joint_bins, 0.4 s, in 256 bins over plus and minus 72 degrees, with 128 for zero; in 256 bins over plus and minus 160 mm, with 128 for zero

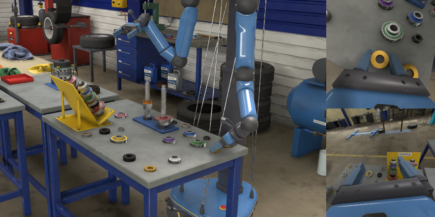R joints 49 3 141 61 -92 147, 459 -356 494, 91 28 -31, 30 -95 0, 94. L joints 49 8 57 42 -92 54, 379 337 20, 29 -69 -67, -92 -39 0, 52. Torso joints 805. Base. Camera 1770 1694 815, -59 -75 -30, -79 62 1

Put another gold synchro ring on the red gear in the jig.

128 128 128 128 128 128 255 124 121 150 128 116 137 115 128 128 128 128
